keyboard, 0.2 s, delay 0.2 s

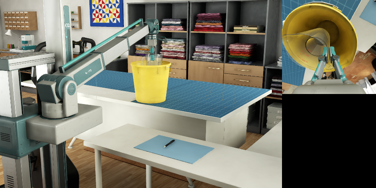R 76 295 2355, 2 100 8, -23 8 -97, 5. Base. Camera 747, 0 22 97, 100 1 0

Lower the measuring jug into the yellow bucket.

> f43 x4
